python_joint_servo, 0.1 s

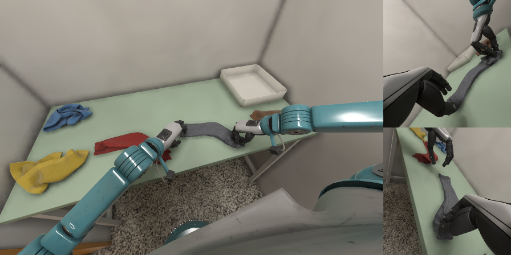R joints 40 94 -65 135 43 -31 37, 363 -319 829, 0 0 -100, 89 46 0, 0, tips 14 38 125, 20 50 126, 4 49 125. L joints 37 15 -59 113 10 -49 24, 451 -102 865, 32 -38 -86, -56 66 -50, 30, tips 15 -24 124, 21 -69 125, 4 -69 125. Torso joints 258. Base. Head -22 52. Camera 157 -28 1305, 57 -23 -79, -38 -93 0
right.servo_j([0.702, 1.636, -1.136, 2.355, 0.750, -0.540, 0.639])
right.gripper.move(0.000)
right.move_thumb(0.014, 0.038, 0.125)
right.move_index(0.020, 0.050, 0.126)
right.move_middle(0.004, 0.049, 0.125)
left.servo_j([0.642, 0.260, -1.030, 1.980, 0.173, -0.848, 0.411])
left.gripper.move(0.030)
left.move_thumb(0.015, -0.024, 0.124)
left.move_index(0.021, -0.069, 0.125)
left.move_middle(0.004, -0.069, 0.125)
torso.move(0.258)
base.move(0.000, 0.000, 0.000)
head.move(-0.385, 0.908)

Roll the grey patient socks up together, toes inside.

right.servo_j([0.763, 1.546, -1.028, 2.334, 1.012, -0.798, 0.461])
right.move_thumb(0.017, 0.063, 0.115)
right.move_index(0.020, 0.035, 0.120)
right.move_middle(0.005, 0.044, 0.122)
left.servo_j([0.642, 0.260, -1.030, 1.979, 0.173, -0.847, 0.410])
left.move_index(0.021, -0.070, 0.125)
left.move_middle(0.004, -0.070, 0.125)
head.move(-0.382, 0.908)
